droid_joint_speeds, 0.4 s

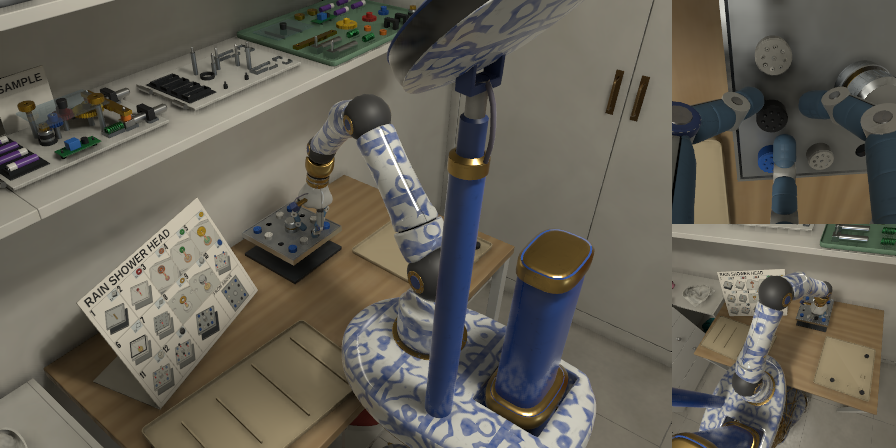R joints 15 39 -8 96 18 42 -8, 550 -158 111, 12 8 -99, 89 -45 7, 32, tips 0 -24 147, 17 10 145, -23 14 147. Torso joints 578. Base. Camera -408 829 1118, 53 -61 -59, -76 -65 -2

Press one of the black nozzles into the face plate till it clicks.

[-0.07, -0.03, -0.06, -0.06, -0.08, 0.12, 0.10, 0.83, 0.000, 0.015, -0.001, -0.008, -0.002, 0.002, 0.014, -0.009, -0.001, 0.000, 0.000, 0.000, 0.000]
